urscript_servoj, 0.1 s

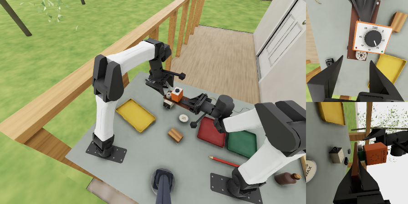R joints 22 11 149 -63 49 77, 364 -26 124, 46 88 -9, -9 15 98, 10. L joints 24 24 70 77 80 90, 406 65 157, 6 -22 -97, -90 41 -15, 75. Camera -86 20 641, 62 16 -77, 26 -97 0
servoj([0.3774, 0.1880, 2.6004, -1.0960, 0.8624, 1.3395]) # right
rq_move(222) # right
servoj([0.4203, 0.4228, 1.2203, 1.3460, 1.3942, 1.5623]) # left
rq_move(0) # left

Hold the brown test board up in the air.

servoj([0.3557, 0.1684, 2.6108, -1.0742, 0.7978, 1.3454]) # right
rq_move(255) # right
servoj([0.4200, 0.4759, 1.0819, 1.4424, 1.4179, 1.4198]) # left
